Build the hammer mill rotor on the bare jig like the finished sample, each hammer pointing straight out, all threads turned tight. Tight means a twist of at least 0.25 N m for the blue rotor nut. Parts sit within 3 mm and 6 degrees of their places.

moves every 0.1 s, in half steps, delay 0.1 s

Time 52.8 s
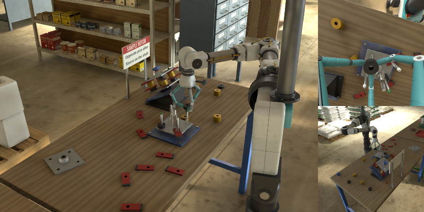C528 R534719641500600500425500434033t500478666i520512667m481512667e626641644

R501526497493500508500
R501534497
R501548497
R502566499
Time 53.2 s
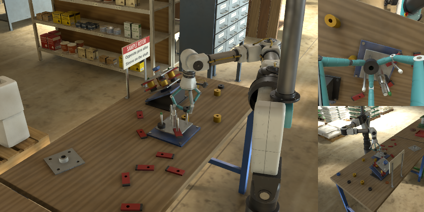C528 R534724641497600496425495434033t500478666i520512667m481512667e628642643

R502578499t500510496m514491491
R502584499
R502572499
R504556498
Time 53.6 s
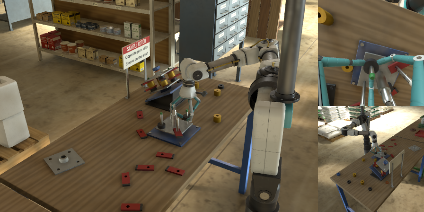C528 R534736641497600496425495434033t500478666i521512667m482512667e627642644

R504532498
R504516498
hold
Ri486489492m513490492
